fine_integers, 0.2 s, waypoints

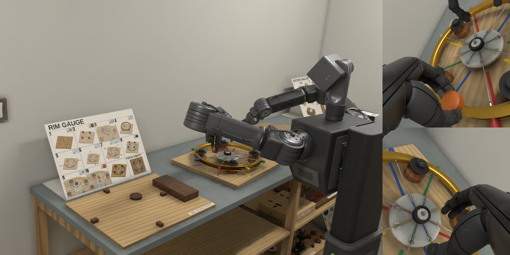R 573 -52 128, -1 1 -100, 92 40 -1, 46, tips 13 12 105, 20 70 105, 5 72 105, -9 34 55, -18 33 50. L 535 120 128, 0 0 -100, -89 46 0, 22, tips 13 -21 104, 19 -56 105, 5 -56 105, -8 -36 47, -18 -35 42. Base. Camera -774 1264 787, 75 -58 -31, -59 -81 7
57262,-5154,12850,-17141,-26160,-24,4627,1285,1203,10474,1981,6986,10546,521,7193,10543,-858,3360,5488,-1777,3291,4951,53537,12030,12772,-16251,26848,2,2238,1285,-2118,10413,1946,-5631,10539,526,-5602,10514,-826,-3568,4675,-1848,-3526,4228,0,0,0

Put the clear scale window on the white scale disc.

53601,-10059,16690,-17389,-26039,169,4957,1289,753,10426,1980,6969,10543,517,7037,10589,-863,3363,5561,-1727,3297,5034,56077,6632,11705,-16954,26422,6,771,1388,-3515,10023,1898,-4861,10336,493,-4960,10253,-838,-3495,4732,-1821,-3529,4223,-7,4,0
